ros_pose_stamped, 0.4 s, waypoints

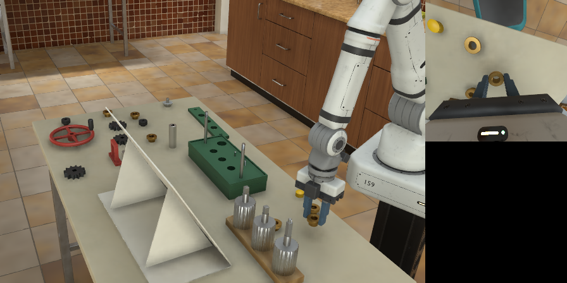R 379 -94 51, 1 0 -100, 6 100 0, 34. Base. Camera 1324 315 776, -69 -55 -47, -64 77 4
pose: {position: {x: 0.3793, y: -0.0941, z: 0.0507}, orientation: {x: 0.031, y: 1.000, z: 0.002, w: 0.003}}
gripper: {position: 0.0343}
base: {forward: 0.0000, left: 0.0000, turn_left: 0.000}

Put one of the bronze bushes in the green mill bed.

pose: {position: {x: 0.3192, y: -0.2236, z: 0.0983}, orientation: {x: 0.032, y: 1.000, z: 0.002, w: 0.001}}
gripper: {position: 0.0005}
